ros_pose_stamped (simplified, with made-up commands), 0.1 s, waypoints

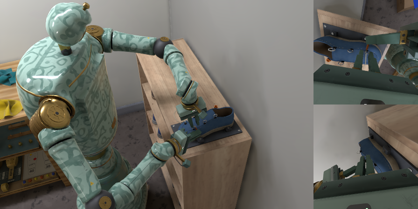R 521 -40 91, 67 71 -21, -21 -9 -97, 5. L 507 0 111, 13 6 -99, -90 -40 -15, 16. Base. Camera 534 -792 1016, -16 69 -70, 99 13 -9
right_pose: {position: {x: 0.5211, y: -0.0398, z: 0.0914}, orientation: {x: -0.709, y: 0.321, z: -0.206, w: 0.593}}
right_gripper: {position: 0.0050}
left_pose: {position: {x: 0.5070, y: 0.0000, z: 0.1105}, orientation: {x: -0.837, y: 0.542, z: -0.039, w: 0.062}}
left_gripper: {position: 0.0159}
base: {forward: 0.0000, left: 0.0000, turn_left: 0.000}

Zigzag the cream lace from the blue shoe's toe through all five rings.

right_pose: {position: {x: 0.5227, y: -0.0449, z: 0.0989}, orientation: {x: -0.710, y: 0.322, z: -0.204, w: 0.592}}
right_gripper: {position: 0.0002}
left_pose: {position: {x: 0.5124, y: -0.0119, z: 0.1058}, orientation: {x: -0.840, y: 0.537, z: -0.039, w: 0.066}}
base: {forward: 0.0002, left: 0.0001, turn_left: -0.001}
